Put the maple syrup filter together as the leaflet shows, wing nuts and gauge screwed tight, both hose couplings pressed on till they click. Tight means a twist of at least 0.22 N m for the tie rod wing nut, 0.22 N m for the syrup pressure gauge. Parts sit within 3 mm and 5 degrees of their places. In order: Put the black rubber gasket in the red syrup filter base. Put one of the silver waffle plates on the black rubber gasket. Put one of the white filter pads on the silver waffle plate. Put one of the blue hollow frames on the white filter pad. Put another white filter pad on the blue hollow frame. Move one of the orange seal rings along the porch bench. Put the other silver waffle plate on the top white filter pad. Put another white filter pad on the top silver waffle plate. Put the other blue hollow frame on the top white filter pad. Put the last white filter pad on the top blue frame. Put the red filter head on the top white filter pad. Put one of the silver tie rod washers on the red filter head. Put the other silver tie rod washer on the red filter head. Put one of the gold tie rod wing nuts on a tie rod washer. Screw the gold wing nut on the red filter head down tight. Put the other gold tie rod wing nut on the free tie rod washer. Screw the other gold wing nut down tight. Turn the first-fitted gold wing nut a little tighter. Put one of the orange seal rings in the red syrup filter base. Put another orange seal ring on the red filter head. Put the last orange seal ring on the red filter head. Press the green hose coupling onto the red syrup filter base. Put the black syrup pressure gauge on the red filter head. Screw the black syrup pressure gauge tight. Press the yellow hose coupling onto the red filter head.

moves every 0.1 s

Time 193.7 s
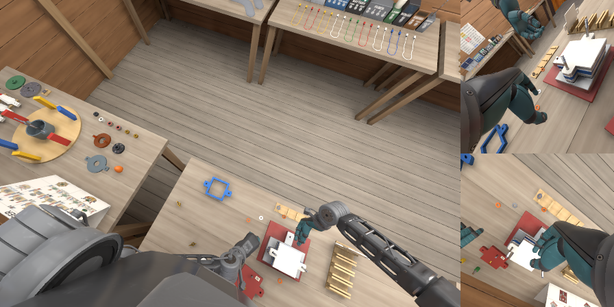C570 R572693223462542418518591538015t515532625i521562625m504562625r487563622e616591191 L520710218500600500418500443029t515484624i515423625m506456574r490459566e412637213

Rt499482502i498521503m501486485r501489492
Rt499468501i496532501m501482468r502480475
Rt500466498i495534497m501488460r502478456
Rt501472496i496524495m501495469r502489456
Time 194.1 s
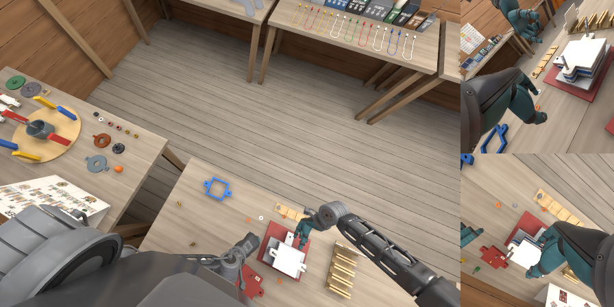C570 R572693223462542418518591538050t514503626i518593627m505544594r490542596e616591191 L520710218500600500418500443029t515484624i515423625m506456574r490459566e412637213

Rr501498471
Rm501499493r500500490
Rm500500495r500501496
hold
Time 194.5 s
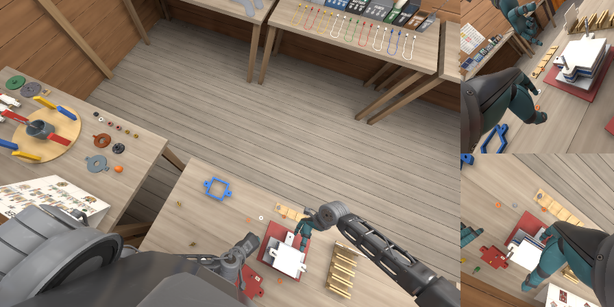C570 R572694223462542418518591538071t515488623i516605623m506543576r490539568e616591191 L520710218500600500418500443029t515484624i515423625m506456574r490459566e412637213

hold
hold
hold
R491504506504501500500t500506502i500494502 L493502508502508498500
R480509514509502499500t500517502i500481502 L485505517505517496500
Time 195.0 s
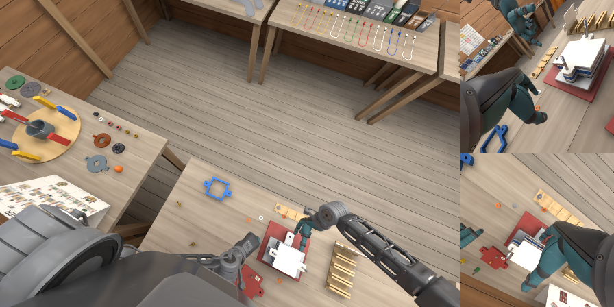C570 R571694223462544419518590540070t515488623i516604624m506543574r490540566e616591191 L520711219501600501416502446029t515484624i515423625m506456574r490459566e410637215

R467514523514503499500t500516501 L477507526507524495500
R459517527518503499500i500487500 L475508528508528494500e466498559
R456520528520504498500t500507499i500489500 L474509531508530493500e468493566
R454520530521504498500t499512500i499495500 L473509532508530493500e472488566
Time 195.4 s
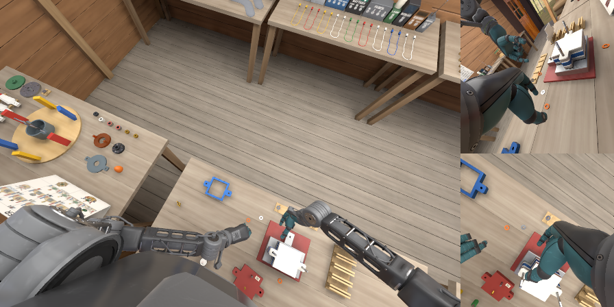C570 R555702235460563433522577559044t515505624i516584625m506543574r490540566e613597195 L510714231512599511402514483029t515484624i515423625m506456574r490459566e397636238

R454520530521504498500t500507500i500495500 L473509531508530492500e478483565
R454521529521504499500t500505500i500497500 L473510531508530492500
R454521529521505499500t500503500i500497500 L473510532508530493500
R454522529521505498500e474534506 L474509531508530493500
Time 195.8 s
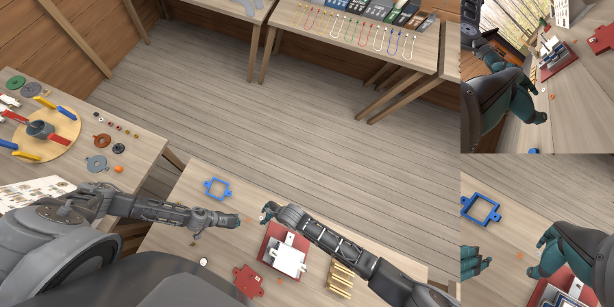C570 R536711248458580457527556578032t515514624i515579626m506543574r490540566e606608199 L499718243528595514407524528029t515484624i515423625m506456574r490459566e390629263

R454522530521504498500t500503500i500496500e469536504 L473509532508530493500
R454522530522504498500i500499500e463539500 L472510532508530494500
R455522529522505498500e458539496 L473510532508530494500
R455523529521505498500e452539495 L473510532508530493500
